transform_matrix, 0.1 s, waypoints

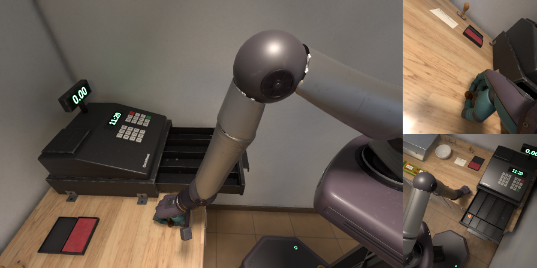R 429 397 -5, 0 1 -100, 78 63 1, 12, tips 17 24 106, 18 59 107, 6 43 75, -10 40 66, -21 39 60. Camera 139 496 651, 57 -49 -66, -67 -74 -2
matrix: -0.631 0.776 0.002 0.429 0.776 0.631 0.008 0.397 0.005 0.006 -1.000 -0.005; gripper: 0.012; thumb: 0.017 0.024 0.106; index: 0.018 0.059 0.107; middle: 0.006 0.043 0.075; ring: -0.010 0.040 0.066; little: -0.021 0.039 0.060

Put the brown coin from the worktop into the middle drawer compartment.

matrix: -0.632 0.775 -0.005 0.427 0.775 0.632 0.004 0.395 0.007 -0.001 -1.000 -0.004; gripper: 0.000; thumb: 0.017 0.028 0.105; index: 0.019 0.057 0.106; middle: 0.006 0.044 0.069; ring: -0.010 0.040 0.061; little: -0.020 0.040 0.055
